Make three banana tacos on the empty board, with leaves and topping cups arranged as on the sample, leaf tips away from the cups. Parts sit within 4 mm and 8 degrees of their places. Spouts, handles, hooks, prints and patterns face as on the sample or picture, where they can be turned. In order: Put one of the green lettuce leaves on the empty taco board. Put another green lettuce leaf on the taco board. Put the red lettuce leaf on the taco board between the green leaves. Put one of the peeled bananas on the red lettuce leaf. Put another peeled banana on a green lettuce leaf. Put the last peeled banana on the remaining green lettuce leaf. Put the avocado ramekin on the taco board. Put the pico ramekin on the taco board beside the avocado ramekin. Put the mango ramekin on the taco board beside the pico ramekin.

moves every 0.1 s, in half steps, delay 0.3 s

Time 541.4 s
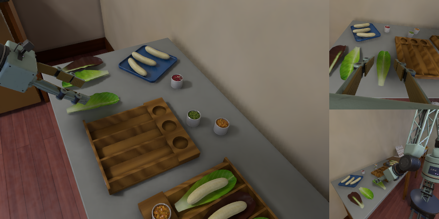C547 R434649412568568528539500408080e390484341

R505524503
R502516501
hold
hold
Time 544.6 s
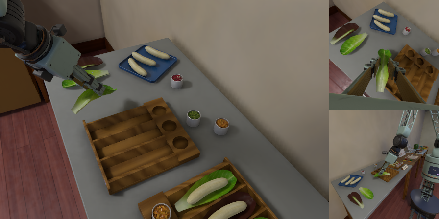C547 R449638404532587538588488454035e422457325

R526502473487462511500
R526502473490462510500
R525502470490462510500
R523502474493464510500
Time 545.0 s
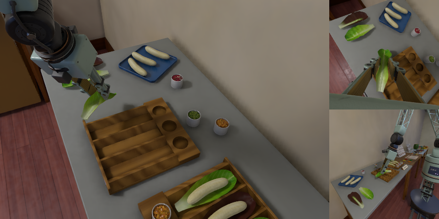C547 R454637399516592536598491480035e435453320

R522502476494466511500
R519504476495466509500
R523502474495464509500
R524502472497462510500
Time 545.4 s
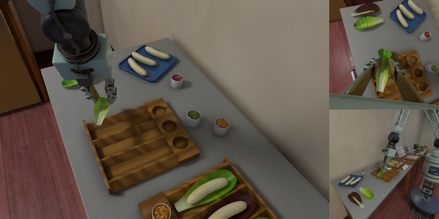C547 R459637394501595532600497507035e447451316

R524500472496462512500
R523502474498462512500
R523500474499462511500
R523502474501462512500
